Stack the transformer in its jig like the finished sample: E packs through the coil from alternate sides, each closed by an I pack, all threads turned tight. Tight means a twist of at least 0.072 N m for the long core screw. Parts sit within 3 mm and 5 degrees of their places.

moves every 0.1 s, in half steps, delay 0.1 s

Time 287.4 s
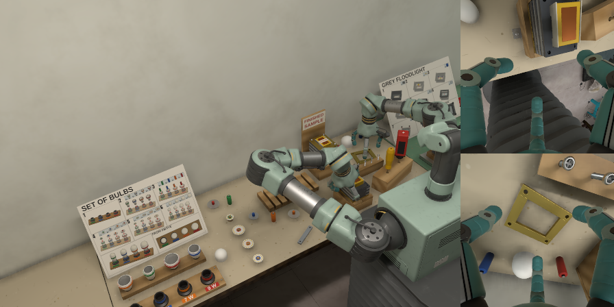C539 R617823630500600500402500479101t500442647i550529647m450529647e663749578 L572795538517594531543465583074t500558647i533481646m466480647e499719495

L391506441471382508500t500487500i490506500m510506500
L390520440471384506500t500489500i490506500m510506500
L390546440470384500500t500488500i496502500m504503500e458532457
L388574439471384496500t500488500i496502500m504503500e447560449
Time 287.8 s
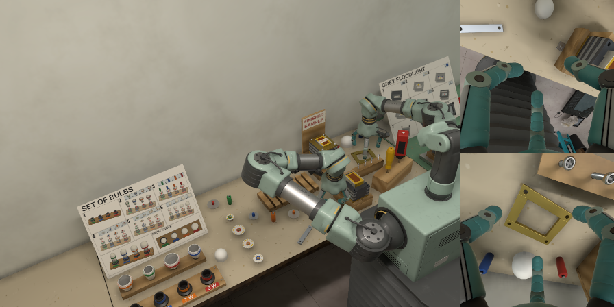C539 R617823630500600500402500479101t500442647i550529647m450529647e663749578 L557796530500597523495477597050t500545647i523487646m476486647e494719489

L390600440471384490500t500488500m503502500e439584439
L391616441474388487500t500488500e437600426
L404622448480402487500t500491500i500501500m501500500e447600430
L422618455485420489500t500492497i489507495m511506495e457596434
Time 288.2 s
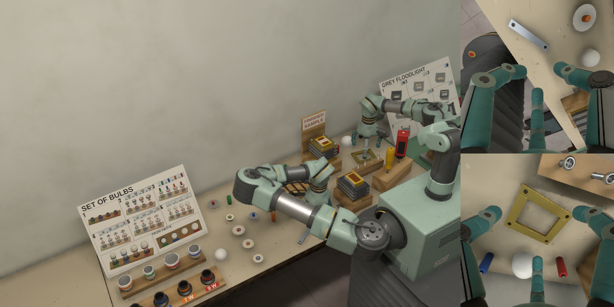C539 R617823630500600500402500479101t500442647i550529647m450529647e663749578 L538813520497600505435495575034t500528647i521488646m480488647e485733479

Re490500499 L449596470491448492500t500497500i499501500m501500500
L472572480496470496500t500494498i494503497m507504497
L490540491t500487495i488507493m513507493
Lt500499500i501499501m499499501
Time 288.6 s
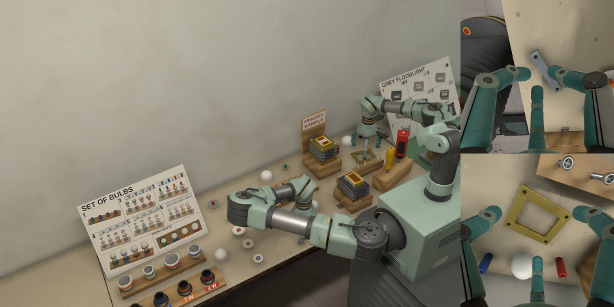C539 R617822630500600500402500479101t500442647i550529647m450529647e663748578 L532826517500600500419500559022t500522645i515491644m485492644e482742474

Lt500504503i507496504m492495504
Lt500507504
hold
L501498499
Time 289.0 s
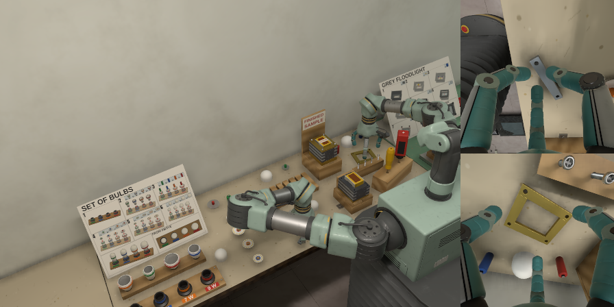C539 R617823630500600500402500479101t500442647i550529647m450529647e663748578 L531827517500600500419500558028t500523647i518490646m482489646e482743474

Li501499500m499500500
hold
L503498500
hold
L503498500
hold
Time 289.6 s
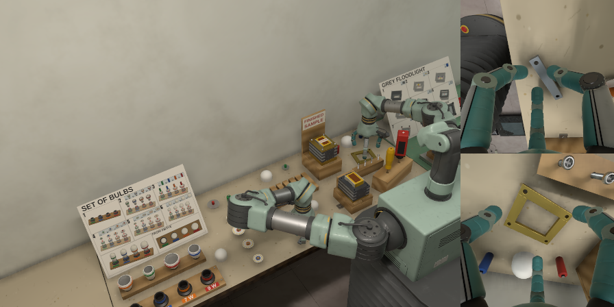C539 R617823630500600500402500479101t500442647i550529647m450529647e663748578 L532828517500600500419500558030t500523647i520489646m480489647e482743474

hold
L501508499
L503518500
L503528500
L501530499
L500522497
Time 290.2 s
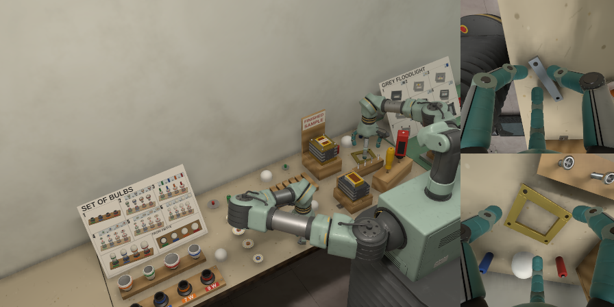C539 R617823630500600500402500479101t500442647i550529647m450529647e663748578 L532830517500600500419500558030t500523647i520489646m480489647e482745475

L500512497500500500500
L501504499
hold
hold
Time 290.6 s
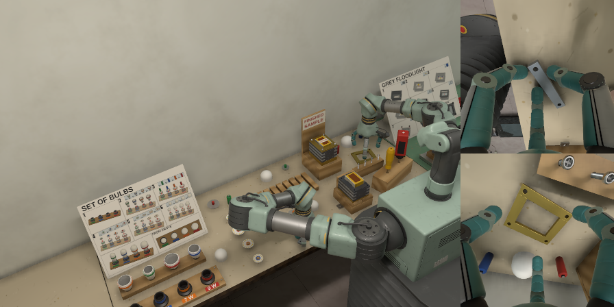C539 R617823630500600500402500479101t500442647i550529647m450529647e663748578 L532833517500600500419500558030t500523647i520489646m480489647e482746475

Lt500495500i497502500m504502500
Li496502500
Lt500495500i496502500m504502500
Lt500499500i496503500m504503500
Li496503500m505503500
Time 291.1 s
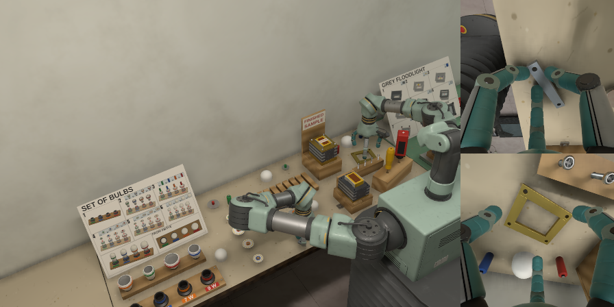C539 R617823630500600500402500479101t500442647i550529647m450529647e663748578 L532833517500600500419500558022t500520647i516490647m484490647e482746475

Li495503500m505503500
Li495503499m505503499
Li495504499m506504499
Li495504499
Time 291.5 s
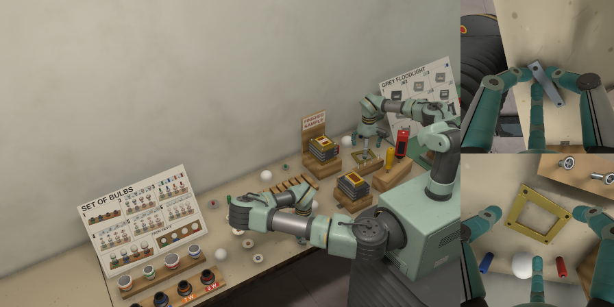C539 R617823630500600500402500479101t500442647i550529647m450529647e663748578 L532833517500600500419500558016t500521647i511492647m489492647e482746475

Lm505504499
Li495504499m505504499
Li495504499m505504499
Li495504499m506505499
Lt500497499m504504499
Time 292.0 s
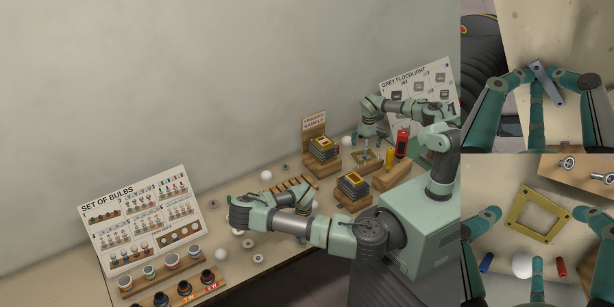C539 R617823630500600500402500479101t500442647i550529647m450529647e663748578 L532832517500600500419500558013t500522648i508494647m492494648e482746475

Lt500484493i485510489m515511489
Lt500473485i472517475m528518474
Lt500465478i465522463m535522462
Li467521465m534521464
hold
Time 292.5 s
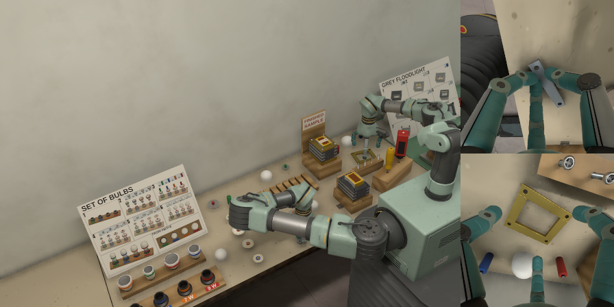C539 R617823630500600500402500478101t500442647i550529647m450529647e663748578 L532832517500600500419500558000t500508641i505500644m495500644e482746475

Lt500480487i468516468m533516467
Lm533517467
Lt500506505i499498502m501499502
hold
Lt500505505
Lt500503504
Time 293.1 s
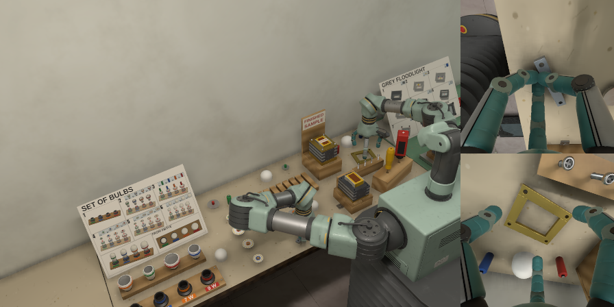C539 R617822630500600500402500479101t500442647i550529647m450529647e663748578 L532832517500600500419500558000t500509643i506497647m493497648e482746475

Lt500502504
Lt500501503
Lt500500503i497502499
L501498499500500500500t500500502
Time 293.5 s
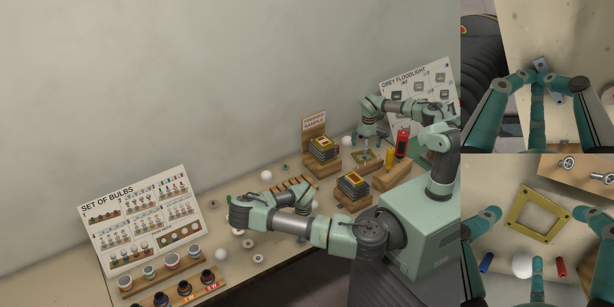C539 R617823630500600500402500479101t500442647i550529647m450529647e663749578 L532831517500600501419499558000t500507644i507496648m493496648e482746475

Lt500499502
Lt500498501
Lt500496498i489507493m512507493
Lt500484490i474516480m526516480
Lt500474481i464522464m537522464
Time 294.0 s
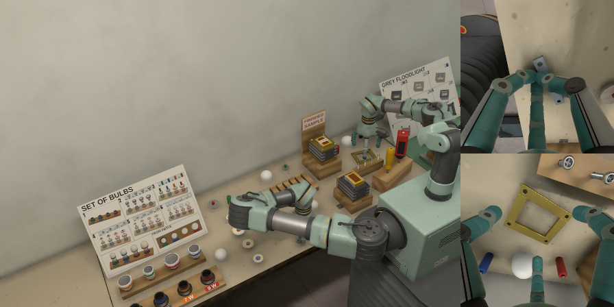C539 R617823630500600500402500478101t500442647i550529647m450529647e663748578 L532831517499600501419499558000t500505645i505496647m494496648e482745475

Lt500476482i465521466m535521466
L500492497t500482488i472516476m528516476
L500478497t500489493i479512484m521512484
L510452504500496500500t500496497i487507491m513507491
L525420512500490500500t500502500i496503497m505502497
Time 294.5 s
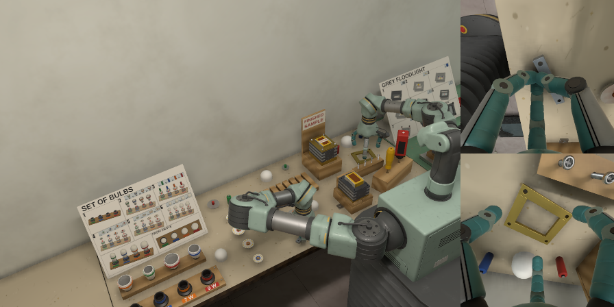C539 R617823630500600500402500479101t500442647i550529647m450529647e663748578 L532829517500600501418499558000t500506645i505496647m494497648e482744475

L556396527500476500500m505502497
L591378545500464500500m505502497
L623370561500450500500e567440610
L643366571500442500500i495502497e589436628
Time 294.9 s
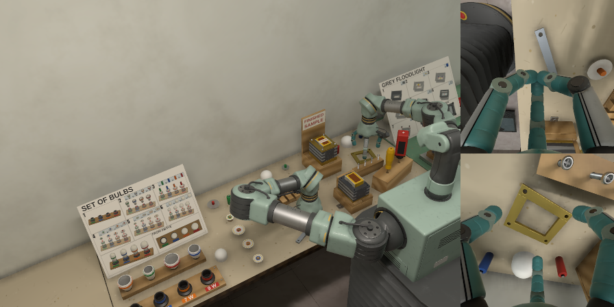C539 R617822630500600500402500479101t500442647i550529647m450529647e663748578 L542813523500600501411499545000t500508645i506497647m493497648e487736484

L654376578499436499500e607442632
L659392578499436499500e622450630
L661422579499434499500
L662448578499434499500
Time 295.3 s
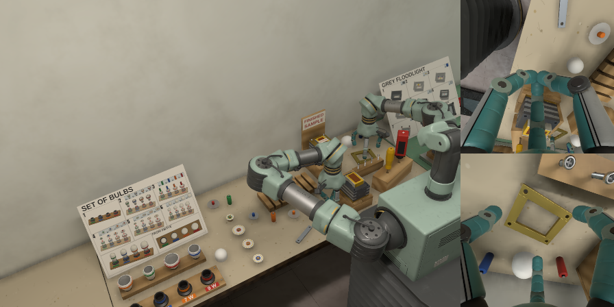C539 R617823630500600500402500478101t500442647i550529647m450529647e663748578 L565796535499600500401499513000t500508645i506496647m493497648e504728504

L661472579501434499500
L661488579501434499500
L653494575501436499500
L642498570501440499500
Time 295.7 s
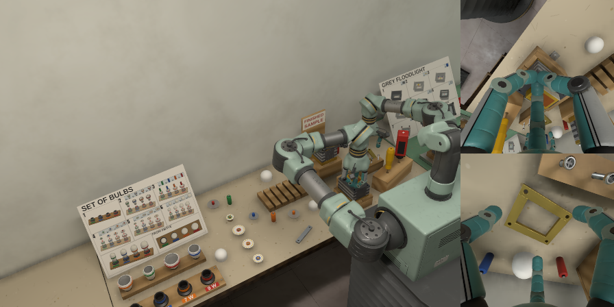C539 R617823630500600500402500479101t500442647i550529647m450529647e663748578 L590793548499600499402499479000t500508645i506496647m493497648e526728519

L614510556501452499500
L583524540501466499500
L548536522501480499500
L523540510
